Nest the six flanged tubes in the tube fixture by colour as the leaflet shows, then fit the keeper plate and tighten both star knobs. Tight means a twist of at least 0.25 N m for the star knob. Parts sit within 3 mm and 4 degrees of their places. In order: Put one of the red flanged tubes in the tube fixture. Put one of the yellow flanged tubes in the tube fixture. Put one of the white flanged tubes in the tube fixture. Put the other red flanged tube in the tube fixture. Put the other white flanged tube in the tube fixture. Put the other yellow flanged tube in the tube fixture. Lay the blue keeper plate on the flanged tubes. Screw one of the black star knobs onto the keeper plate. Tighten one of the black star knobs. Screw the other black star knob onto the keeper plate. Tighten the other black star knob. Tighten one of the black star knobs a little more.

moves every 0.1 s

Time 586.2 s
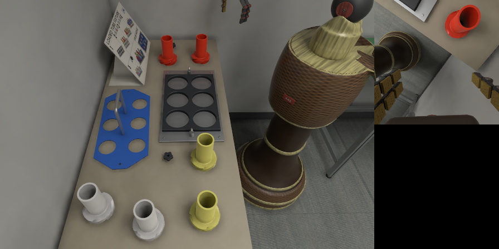C551 R564659564501600500438501579132e613512513

R501498500500500500463
R494500499
R483502499500501500500
R468506498500504500500
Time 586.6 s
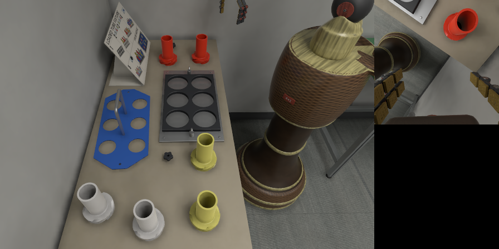C551 R559659564501600500439501580124e610513514

R456508497500507501500
R449510496500510501500
R446509496500512501500
R446509496500513501500
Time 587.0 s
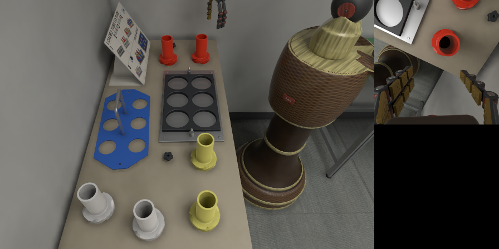C551 R537664563501600499452501588095e598520516

R447509497500514501500
R448509496500514501500
R447509497500513502500
R446510497500513502500
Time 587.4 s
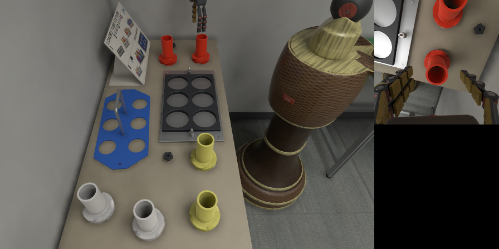C551 R518668562501600499468501595095e584531517

R446510497500513501500
R446509496500514501500
R447509497501514502500
R448509497501512502500
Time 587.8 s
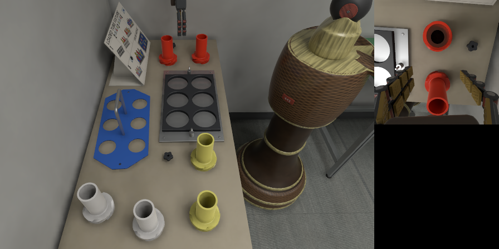C551 R492674561501600499489501599095e571544518

R451509497500510501500
R458507497500507501500
R469505498
R483501499500501502500
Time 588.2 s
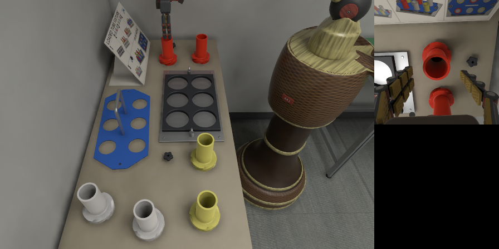C551 R475677559501600499497501600095e561559518

hold
R502497500
hold
hold
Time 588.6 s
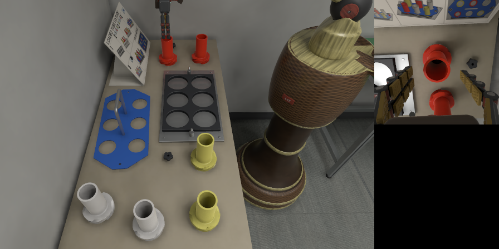C551 R475677559500600499498501600095e560560518

hold
hold
R502497500
hold
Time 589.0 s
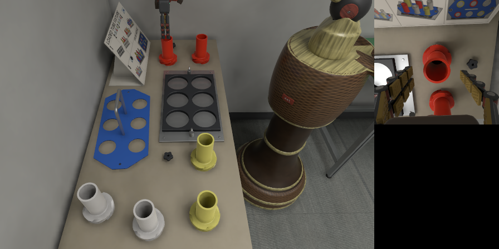C551 R475677560500600499497501600095e560560518

R503497500
hold
hold
R502509500501500500489
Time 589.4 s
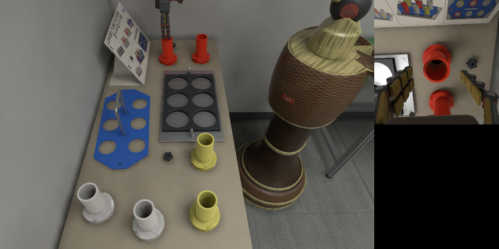C551 R475677560500600499497501600095e560560518

R503520500
R503530499500501499500
R501530500
R502528500500500500464
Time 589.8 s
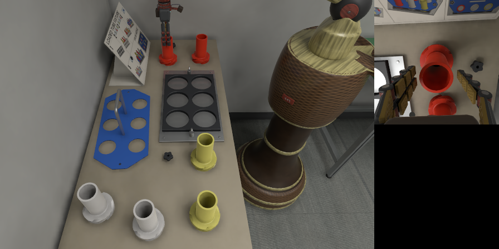C551 R475690560501600499498501600083e558567519

R502522500
R502510500501500501500
hold
hold
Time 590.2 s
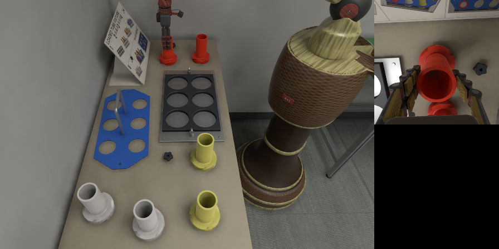C551 R475694560501600500498500600064e557571519

hold
hold
hold
R502497500
R502496500
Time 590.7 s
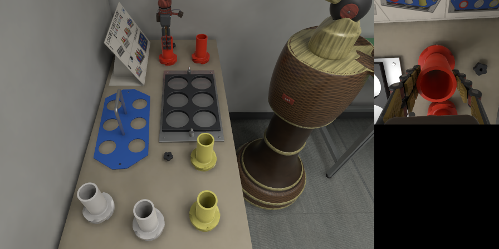C551 R475694560501600500498500600064e557571519

hold
hold
R502497499
hold
R502491499
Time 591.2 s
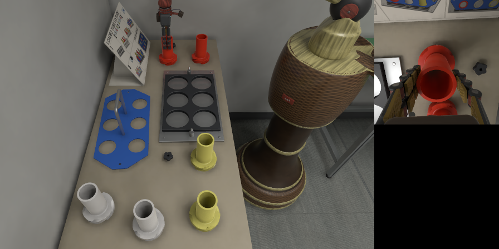C551 R476694560501600500498500600064e557570519

R502481499
R504472492
R506468479
R509471465
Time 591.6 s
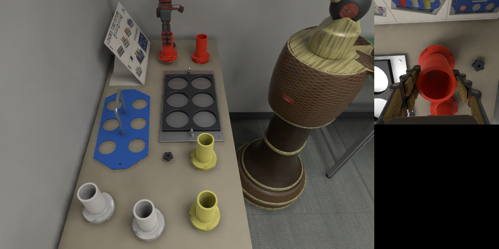C551 R476686556500600500498500600064e559562516

R509476454
R510484449
R511488448
R511490449
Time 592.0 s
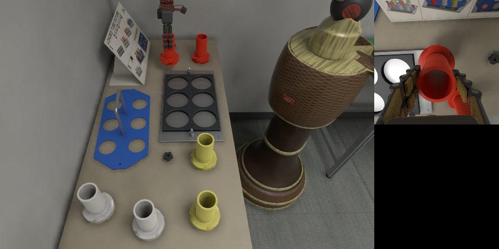C551 R479679539500600501498499600064e562549505

R511492448
R512493447
R512494447499500500500
R511494447
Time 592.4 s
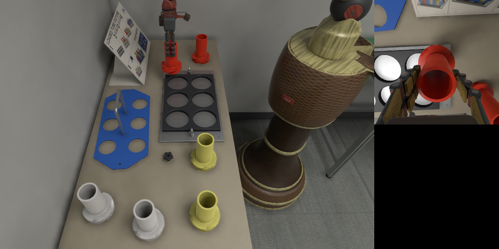C551 R484676515500600501498499600064e565541494

R511496447
R511497447
R511498447
R511499447
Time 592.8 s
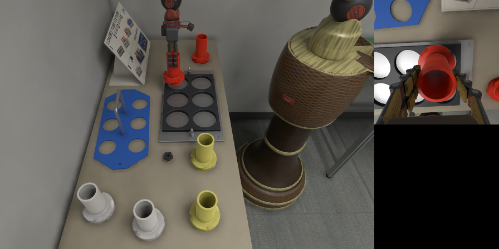C551 R487676496500600501498499600064e567537483

R511500447
R511505451
R510509459
R507513472
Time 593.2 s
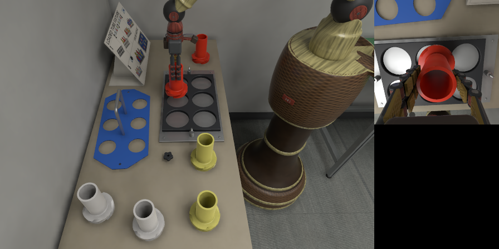C551 R492679473500600501498499600064e568536473

R503515486498500500500
R502512497
R502505501
hold
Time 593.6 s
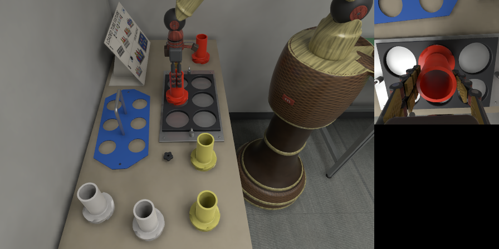C551 R492684469501600499498501600064e566539471

hold
hold
hold
hold
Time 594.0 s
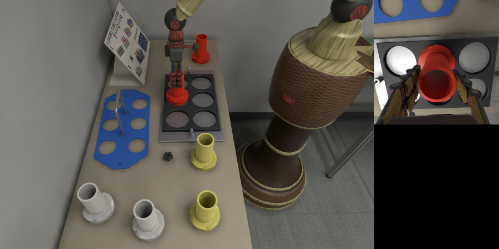C551 R492684469501600499498501600064e566539471

R500499500
hold
hold
R502497500
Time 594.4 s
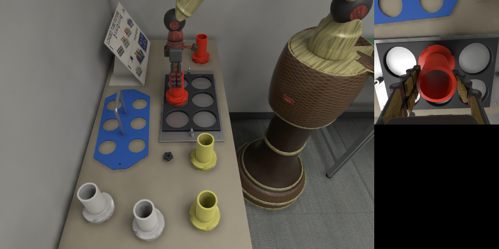C551 R492684469501600499498501600064e566539471

hold
hold
R502499501
R503501502
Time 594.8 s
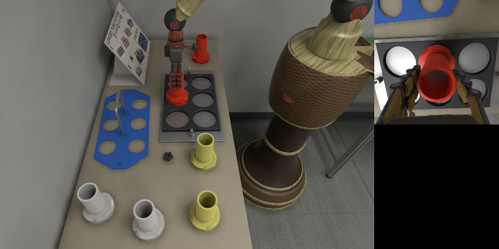C551 R492684469501600499498501600064e566539471

R503502502
R502503501
R501503500
R502503499
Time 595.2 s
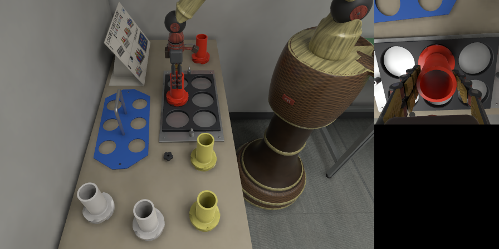C551 R492687470501600499498501600064e565540472

R502503499
R502504500
R501504500
R501503500
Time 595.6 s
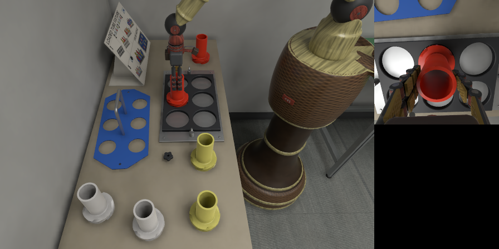C551 R492689470501600499498501600064e564542471

R502503500
R502504500500500500520
hold
R501499500
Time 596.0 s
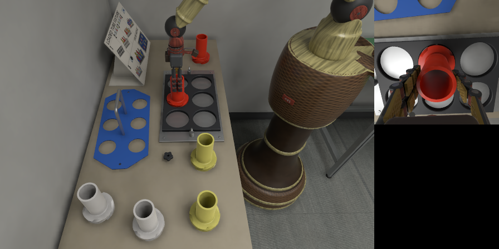C551 R493691470501600499498501600064e563543471

hold
hold
hold
hold
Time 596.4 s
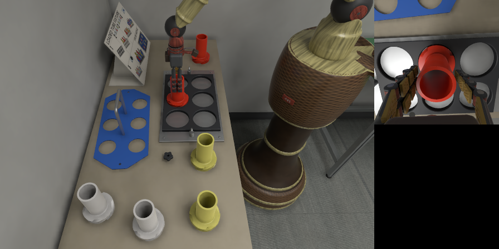C551 R492691470501600499498501600079e563543471

hold
hold
hold
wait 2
R502486500501500501511
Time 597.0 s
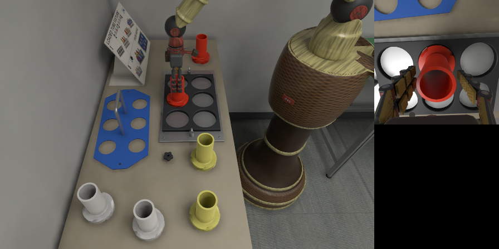C551 R492691470501600499498501600084e563543471

R502473500
R502461499
R504459497
R506462487
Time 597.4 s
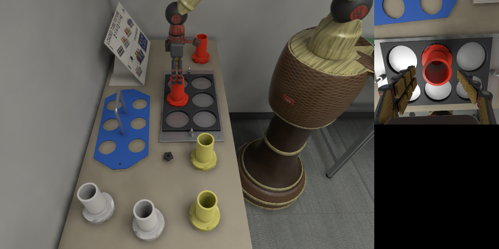C551 R493678470499600500498500600085e569535471

R510471474
R514482460
R518489451
R520496448
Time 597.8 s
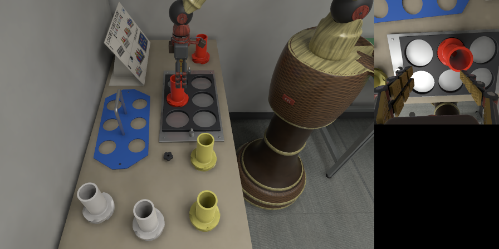C551 R498670452500600501498499600095e575528464

R520498448
R520502449
R519502449
R519504449499499500500
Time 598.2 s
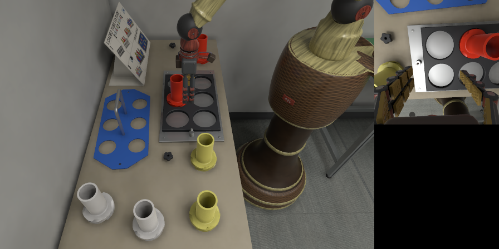C551 R506671431500600501498499600095e578527453

R520504448
R520505448
R520504448
R519505448
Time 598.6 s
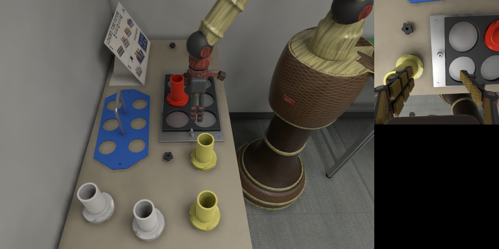C551 R513674410500600501498499600095e581529442

R519505449
R518505451
R517504454
R514503464
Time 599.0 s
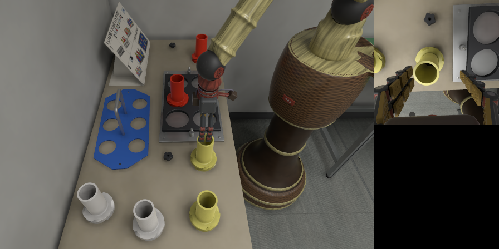C551 R520676389500600501498499600095e584532430

R510501476
R505499489
hold
hold
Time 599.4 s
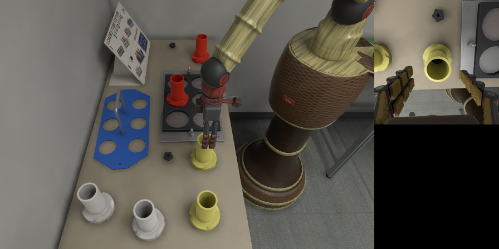C551 R522677385500600501497499600095e585533427

hold
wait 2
R500499501
hold
R500498502
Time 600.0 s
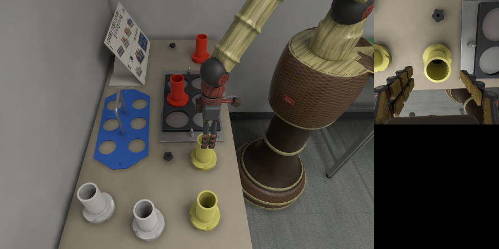C551 R522677385500600500497500600095e584533427

hold
hold
hold
R500509502500500500489
R500520503
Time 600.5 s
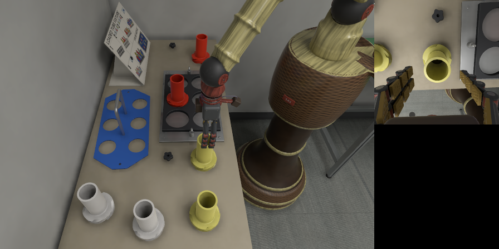C551 R522678385500600500497500600095e584534427

R501530503500500499500
R499530501
R500527502500501500464
R501521502
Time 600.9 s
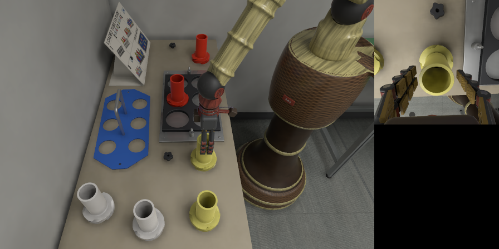C551 R521691386501600501498499600079e579542424

R502511501499500501500
R502503501
hold
hold
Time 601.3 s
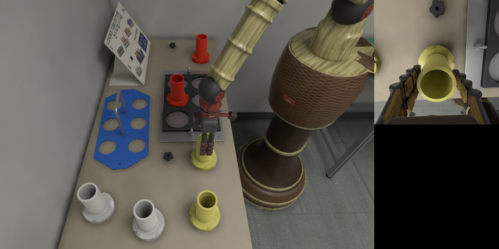C551 R522694386500600500498500600064e579544424

R500488501
R500475502
R497461507
R494455515
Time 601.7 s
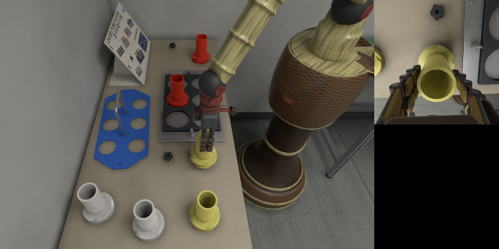C551 R521686386500600500498500600064e581538426

R488458525
R482465534
R477477542
R474484545
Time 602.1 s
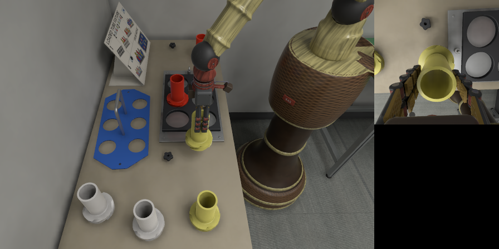C551 R516673396500600500498500600064e582530436

R475492547
R475495547501500500500
R476499547
R476501546
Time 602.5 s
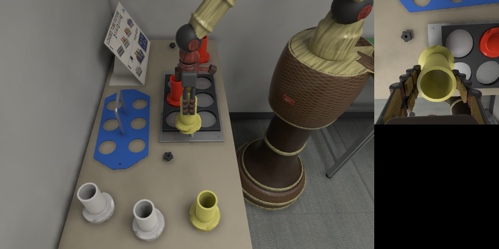C551 R505670415501600500498500600064e577530445

R476506545
R477510543
R482519536
R487524526
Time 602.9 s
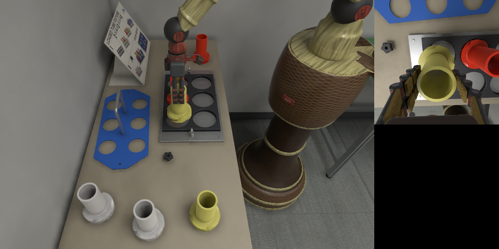C551 R495674434501600500498500600064e570535453

R495524513
R499517503
R502508499
R502501499
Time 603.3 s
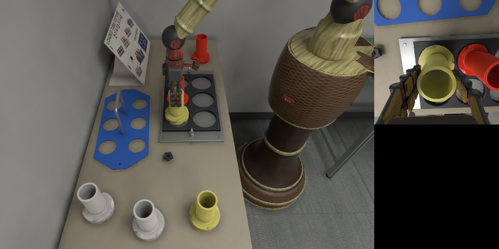C551 R492684439501600500498500600064e566540454

hold
hold
hold
hold
